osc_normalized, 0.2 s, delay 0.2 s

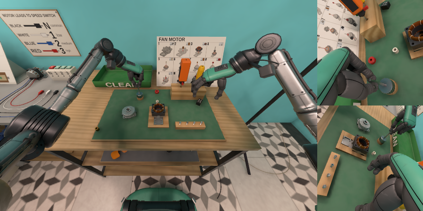R 485 -199 154, 0 0 -100, 25 97 0, 74, tips 15 2 124, 24 91 125, 6 91 125, -10 40 66, -22 39 60. L 617 112 109, 2 0 -100, -29 96 0, 0, tips 15 -36 125, 17 -54 126, 6 -44 68, -10 -40 60, -21 -39 54. Base. Head 0 39. Camera 148 0 455, 68 0 -74, 0 -100 0

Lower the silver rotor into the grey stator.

[0.000, 0.000, 0.000, 0.000, 0.000, 0.000, -0.56, 0.000, 0.000, 0.000, 0.000, 0.000, 0.000, 0.000, 0.000, 0.000, 0.000, 0.000, 0.000, 0.000, 0.000, 0.000, -0.001, -0.006, 0.116, 0.000, 0.000, 0.000, 1.00, 0.006, 0.000, 0.001, -0.002, -0.007, 0.001, 0.000, 0.000, -0.009, -0.006, -0.004, -0.004, 0.000, 0.000, 0.000, 0.000, 0.000, 0.000, 0.000, 0.000]
